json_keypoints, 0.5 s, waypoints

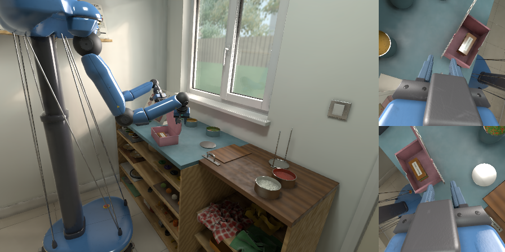R 570 -124 1008, 21 57 -79, 93 -36 -1, 42. L 573 214 1007, 23 -57 -79, -92 -39 1, 42. Base. Camera 92 -1262 1416, 40 85 -33, 91 -41 5
{"right": {"points": [544.6, -192.6, 1103.3, 541.2, -112.8, 1008.5, 599.3, -135.2, 1008.1]}, "left": {"points": [545.4, 282.2, 1101.3, 544.4, 201.8, 1007.0, 601.4, 225.8, 1006.2]}, "base": [0.0, 0.0, 0.000]}

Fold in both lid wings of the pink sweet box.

{"right": {"points": [545.4, -163.9, 1064.4, 547.6, -84.7, 970.0, 600.1, -105.0, 971.1]}, "left": {"points": [540.9, 251.9, 1063.1, 545.6, 173.2, 968.4, 597.1, 194.9, 969.5]}, "base": [0.0, 0.1, 0.000]}
